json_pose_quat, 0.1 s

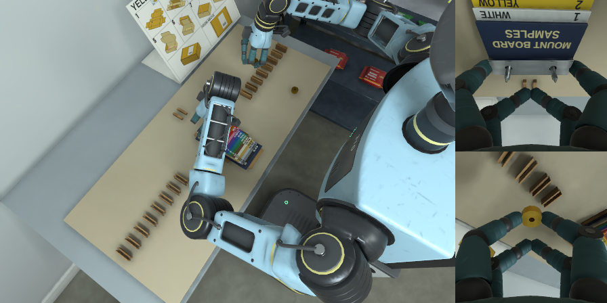R 488 -232 986, 16 17 -97, -72 69 0, 18, tips 19 -16 131, 19 18 131, -19 6 126, -19 -5 127. L 508 0 928, 35 2 -94, -1 100 2, 85, tips 19 50 131, 19 -51 131, -19 -7 126, -19 6 126. Base. Camera 195 328 1674, 23 -34 -91, -83 -55 -1
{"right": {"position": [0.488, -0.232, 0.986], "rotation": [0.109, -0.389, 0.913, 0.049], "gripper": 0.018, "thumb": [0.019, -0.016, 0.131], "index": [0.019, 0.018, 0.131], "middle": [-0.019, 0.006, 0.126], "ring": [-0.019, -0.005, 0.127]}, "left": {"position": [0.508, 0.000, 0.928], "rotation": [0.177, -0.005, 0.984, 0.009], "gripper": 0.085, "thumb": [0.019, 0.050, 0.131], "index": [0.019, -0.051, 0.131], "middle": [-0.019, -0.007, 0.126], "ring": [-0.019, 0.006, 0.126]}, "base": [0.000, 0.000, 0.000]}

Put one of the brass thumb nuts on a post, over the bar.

{"right": {"position": [0.488, -0.233, 0.986], "gripper": 0.003, "thumb": [0.019, -0.002, 0.125], "index": [0.019, -0.006, 0.120], "middle": [-0.019, -0.003, 0.122], "ring": [-0.019, 0.004, 0.121]}, "left": {"position": [0.508, 0.000, 0.927], "rotation": [0.177, -0.006, 0.984, 0.008], "gripper": 0.089, "thumb": [0.019, 0.053, 0.131], "index": [0.019, -0.055, 0.131], "middle": [-0.019, -0.011, 0.126], "ring": [-0.019, 0.010, 0.126]}}
